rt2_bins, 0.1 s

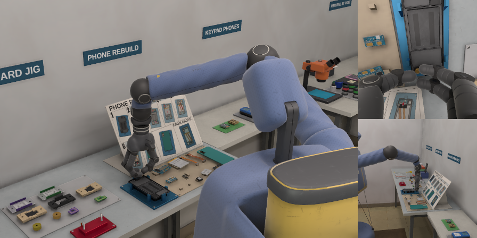R 782 117 37, -1 3 -100, -21 98 3, 2, tips 0 -14 159, 15 12 161, -15 9 159. Base. Camera -699 555 935, 85 -34 -40, -37 -93 1

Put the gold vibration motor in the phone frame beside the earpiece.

0 128 128 126 128 128 128 255 128 128 128 128 128 128 128 128 128 128 128 128
